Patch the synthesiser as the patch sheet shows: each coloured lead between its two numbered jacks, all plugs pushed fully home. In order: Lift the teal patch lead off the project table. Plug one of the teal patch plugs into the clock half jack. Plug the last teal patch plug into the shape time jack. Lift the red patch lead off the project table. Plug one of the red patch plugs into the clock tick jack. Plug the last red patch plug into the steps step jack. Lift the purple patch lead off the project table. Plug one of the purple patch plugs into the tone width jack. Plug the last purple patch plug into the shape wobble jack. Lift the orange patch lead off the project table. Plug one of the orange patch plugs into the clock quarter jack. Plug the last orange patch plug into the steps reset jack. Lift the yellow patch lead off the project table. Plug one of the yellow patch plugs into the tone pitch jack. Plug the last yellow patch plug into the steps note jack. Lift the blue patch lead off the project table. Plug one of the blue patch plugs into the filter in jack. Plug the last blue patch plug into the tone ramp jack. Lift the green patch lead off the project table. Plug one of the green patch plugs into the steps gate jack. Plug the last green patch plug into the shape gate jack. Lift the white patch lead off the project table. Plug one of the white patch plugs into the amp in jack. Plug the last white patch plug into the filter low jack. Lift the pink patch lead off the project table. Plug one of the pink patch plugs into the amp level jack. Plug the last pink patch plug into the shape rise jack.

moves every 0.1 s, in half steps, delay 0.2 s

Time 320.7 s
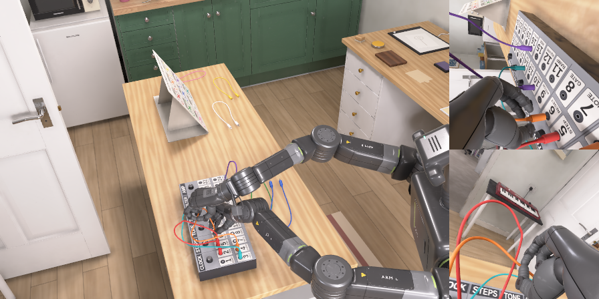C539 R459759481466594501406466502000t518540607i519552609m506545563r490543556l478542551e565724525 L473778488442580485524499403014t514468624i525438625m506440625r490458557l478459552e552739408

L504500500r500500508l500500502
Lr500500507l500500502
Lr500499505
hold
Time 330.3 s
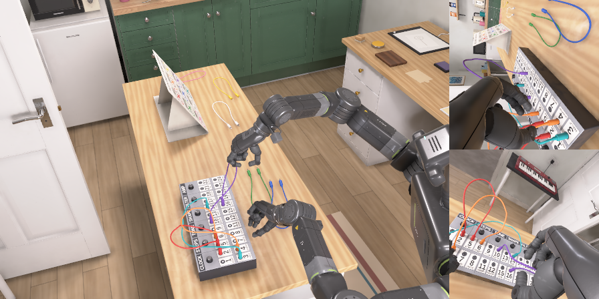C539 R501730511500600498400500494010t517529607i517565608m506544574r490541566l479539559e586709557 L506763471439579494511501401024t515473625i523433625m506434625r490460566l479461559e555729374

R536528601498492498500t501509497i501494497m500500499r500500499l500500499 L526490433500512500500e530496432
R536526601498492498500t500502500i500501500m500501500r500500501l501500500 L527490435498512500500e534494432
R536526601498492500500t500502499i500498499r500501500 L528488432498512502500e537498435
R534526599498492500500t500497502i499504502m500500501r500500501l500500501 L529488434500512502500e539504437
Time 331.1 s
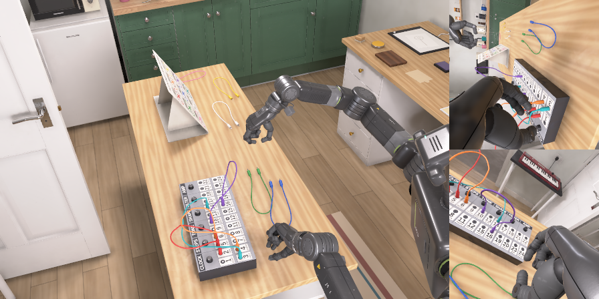C539 R515741556501600494402499482008t517531606i518563607m506544574r490540566l478539560e609725580 L518757443437577506491501400024t515473625i523433625m506434625r490460566l479461559e572730343

R527520575 L522492449500510500500
R520516552498496500500 L514496464500508500500
R511506525 L506500481
R505504509 L503502492
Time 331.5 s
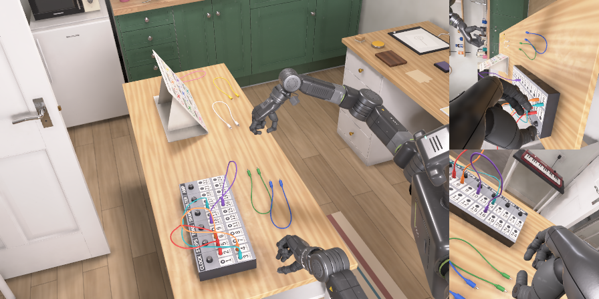C539 R520746573502600494403500477008t517531606i518564608m506544574r490540566l478539560e614728583 L523755433437577511483501401024t515473625i523433625m506434625r490460566l479461559e579732335

hold
hold
hold
hold
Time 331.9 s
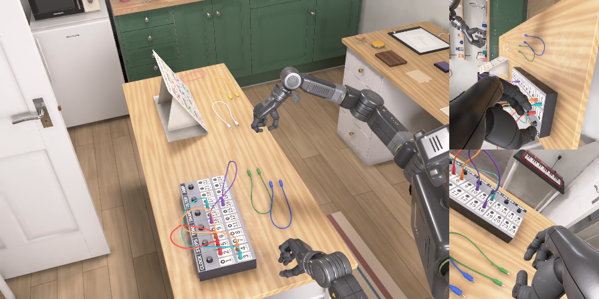C539 R521747576501600493403499476008t517531606i518564608m506544574r490540566l478539560e615729584 L524755431437577512482501402024t515473625i523433625m506434625r490460566l479461559e581733333

hold
R502498496 L500502498
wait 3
B500497500
B499490500
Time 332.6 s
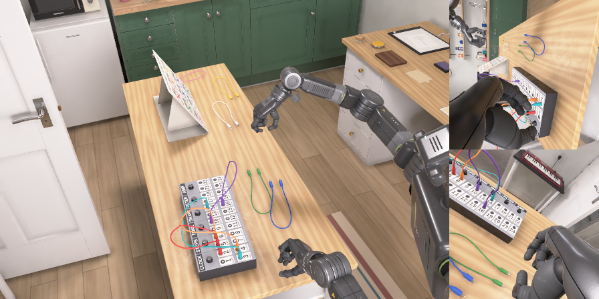C539 R521746576501600493403499476008t517531606i518564608m506544574r490540566l478539560e615729583 L524755431437577512482501402024t515473625i523433625m506434625r490460566l479461559e581733334

B498479500
R503504506500500500500 B496468500
B495457500
B494449500
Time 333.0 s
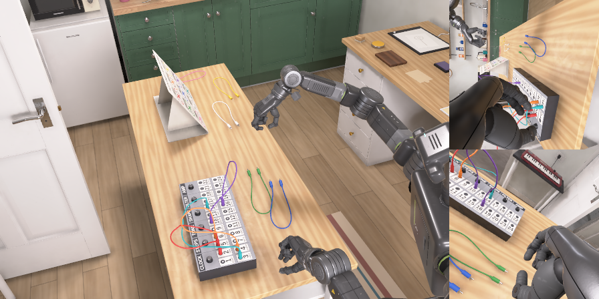C539 R522746582501600494403500476008t517531606i518564608m506544574r490540566l478539560e616729591 L525755437437577513482501402024t515473625i523433625m506434625r490460566l479461559e582733341

B494443501
B493439501
B493438501
B493438500
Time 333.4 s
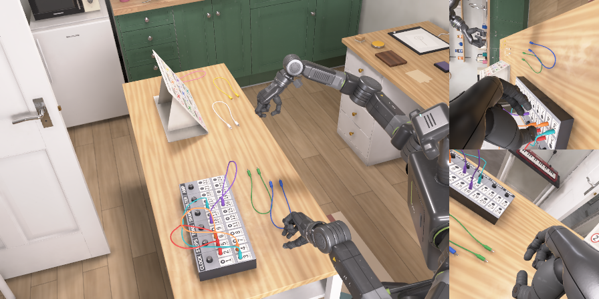C539 R526746603501600493403500476008t517531606i518564608m506544574r490540566l478539560e619729608 L529755458437577512482501402024t515473625i523433625m506434625r490460566l479461559e586733358

B494439500
B494444500
B494449500
B495458500
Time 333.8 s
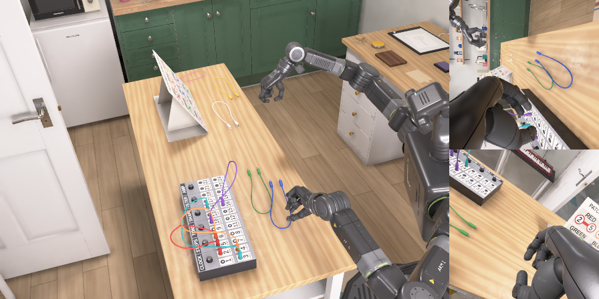C539 R532746632501600493403500476008t517531606i518564608m506544574r490540566l478539560e625729639 L535755486437577512482501402024t515473625i523433625m506434625r490460566l479461559e592733389

B497468501
B498479501
B499490500
B501493500
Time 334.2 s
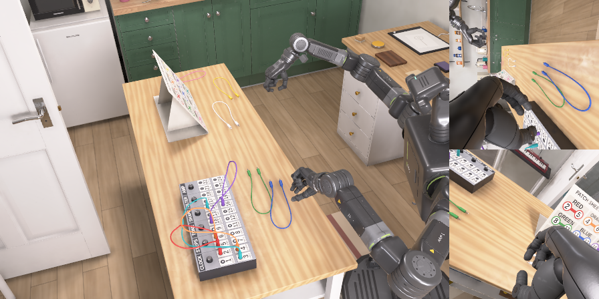C539 R537746646500600492403499476008t517531606i518564608m506544574r490540566l478539560e627728651 L540753501436576512482500402024t515473625i523433625m506434625r490460566l479461559e596733401

L495504494 B505487500
B509475500
B512463499
B514452499
